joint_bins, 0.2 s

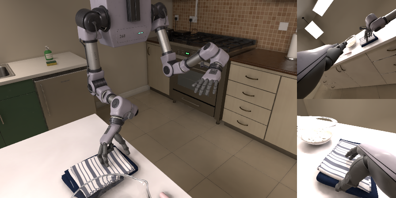R joints -6 0 97 -40 -70 109, 446 -378 942, 48 0 -88, -3 -100 -2, 89, tips 15 -5 124, 25 99 125, 5 99 125, -11 40 67, -27 37 60. L joints 20 -2 107 51 -97 -50, 518 92 1094, 11 -32 -94, -30 89 -34, 29, tips 56 -104 74, 30 -143 97, 5 -153 102, -20 -144 97, -44 -119 89. Torso joints 614. Base. Camera 1050 -693 1551, -69 56 -45, 65 76 -3

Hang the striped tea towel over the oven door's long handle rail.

128 128 125 127 130 130 238 128 128 128 128 128 128 128 128 128 128 128 128 128 128 128 128 128 128 128 128 128 77 128 128 128 128 128 128 128 128 128 128 128 128 128 128 128 128 128 128 128
